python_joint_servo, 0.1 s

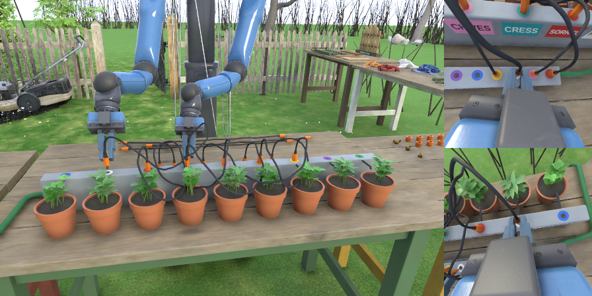R joints 17 23 79 12 -62 -19, 697 -365 150, 66 -1 -75, 0 -100 1, 12. L joints -42 20 71 -25 -57 39, 579 -131 87, 65 -12 -75, -19 -98 -1, 12. Torso joints 749. Base. Camera 1506 -200 518, -90 18 -40, 18 98 2
right.servo_j([0.303, 0.395, 1.373, 0.213, -1.077, -0.337])
right.gripper.move(0.012)
left.servo_j([-0.736, 0.347, 1.245, -0.432, -0.989, 0.673])
left.gripper.move(0.012)
torso.move(0.749)
base.move(0.000, 0.000, 0.000)

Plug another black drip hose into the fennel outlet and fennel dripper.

right.servo_j([0.306, 0.394, 1.364, 0.219, -1.065, -0.331])
right.gripper.move(0.000)
left.servo_j([-0.732, 0.344, 1.239, -0.430, -0.977, 0.675])
left.gripper.move(0.000)
